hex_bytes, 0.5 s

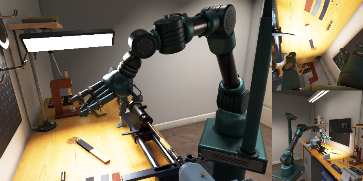R -116 255 563, -53 85 3, -67 -39 -63, 126, tips 0 -76 144, 35 103 129, 12 74 147, -12 74 147, -35 103 129. Camera 447, -2 32 95, 100 5 0

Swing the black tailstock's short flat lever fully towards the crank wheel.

AEB8C89BD7D07A35E6000800800800800800800800800800800800800800800800
